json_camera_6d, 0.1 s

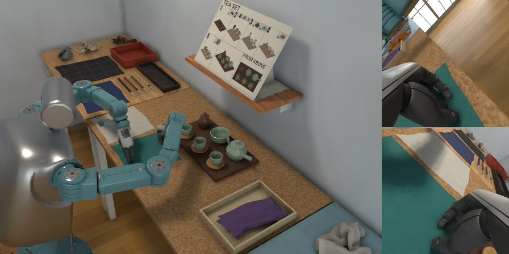R -127 80 1731, 0 81 58, -50 -51 70, 22, tips 15 32 125, 21 67 126, 4 71 126. L -288 135 1652, -1 81 59, -49 -52 70, 15, tips 15 -34 124, 21 -70 126, 4 -57 126. Base. Camera 1098, 1 -81 -59
{"right": {"position": [-0.127, 0.080, 1.731], "rotation": [-0.867, 0.289, -0.406, -0.498, -0.508, 0.703], "gripper": 0.022, "thumb": [0.015, 0.032, 0.125], "index": [0.021, 0.067, 0.126], "middle": [0.004, 0.071, 0.126]}, "left": {"position": [-0.288, 0.135, 1.652], "rotation": [-0.869, 0.284, -0.405, -0.495, -0.515, 0.700], "gripper": 0.015, "thumb": [0.015, -0.034, 0.124], "index": [0.021, -0.070, 0.126], "middle": [0.004, -0.057, 0.126]}, "base": [0.000, 0.000, 0.000]}

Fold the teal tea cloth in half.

{"right": {"position": [-0.127, 0.084, 1.735], "rotation": [-0.867, 0.286, -0.409, -0.499, -0.505, 0.705], "gripper": 0.000, "thumb": [0.018, 0.056, 0.116], "index": [0.020, 0.051, 0.121], "middle": [0.004, 0.061, 0.123]}, "left": {"position": [-0.289, 0.138, 1.657], "rotation": [-0.870, 0.281, -0.406, -0.493, -0.526, 0.692], "gripper": 0.009, "thumb": [0.015, -0.038, 0.124], "index": [0.021, -0.069, 0.126], "middle": [0.004, -0.053, 0.125]}, "base": [0.000, 0.000, 0.000]}
